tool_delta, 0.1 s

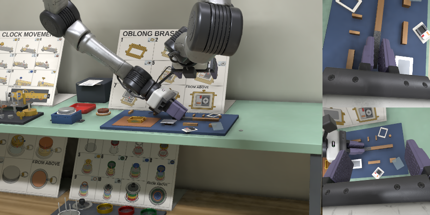R 90 299 1545, 25 58 78, 95 0 -31, 94. L 39 448 1638, 76 59 -27, -33 0 -94, 12. Base. Camera 1331, -1 25 97, 100 5 0

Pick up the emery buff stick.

R500500500 L499500501500499500488 B500500500
